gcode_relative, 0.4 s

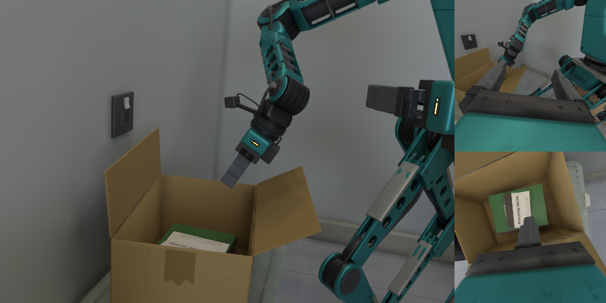R 413 -289 528, 33 -33 -88, -72 -70 -1, 0. L 391 65 756, -39 -92 -7, -92 39 2, 94. Camera 857 366 811, -53 -80 -27, -85 53 9

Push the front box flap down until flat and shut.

T1 G91 G1 X-47.1 Y65.1 Z30.2 A-4.1 B-4.9 C8.9 S0.4
